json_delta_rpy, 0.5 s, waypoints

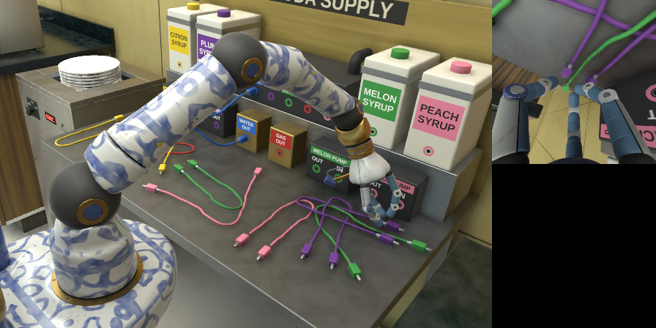R 623 -285 63, 8 -51 -86, 100 9 4, 21, tips 0 -36 146, 9 5 147, -8 5 147. Base. Camera -226 -591 648, 66 57 -49, 67 -74 4

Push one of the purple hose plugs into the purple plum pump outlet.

{"arm": {"position": {"x": -3.1, "y": -11.0, "z": -34.8}, "rotation": {"roll": 0.7, "pitch": -0.1, "yaw": 2.3}, "thumb": {"thumb_x": 0.0, "thumb_y": 0.0, "thumb_z": -0.2}, "index": {"index_x": -0.5, "index_y": -0.1, "index_z": 0.1}, "middle": {"middle_x": -0.1, "middle_y": 0.1, "middle_z": 0.0}}}
